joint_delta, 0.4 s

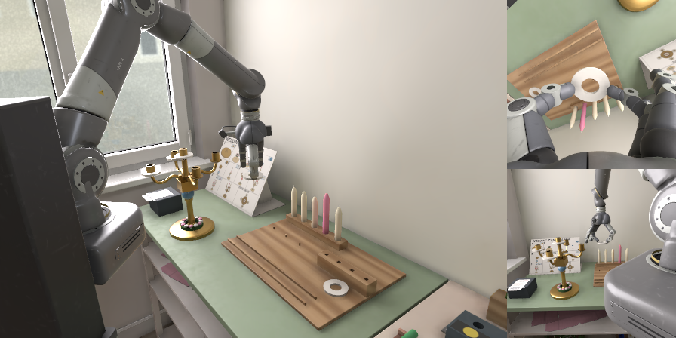R joints 14 32 -20 97 -6 63 -69, 548 -277 1026, -2 -1 -100, 97 23 -2, 52, tips 0 -39 164, 30 103 172, 0 36 166, -30 104 172. Torso joints 811. Base. Camera -496 -482 1405, 93 18 -33, 18 -98 -5

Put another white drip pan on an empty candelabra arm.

R415515497418474586567485t500520491i500498501m500471487r500497501 B500500500
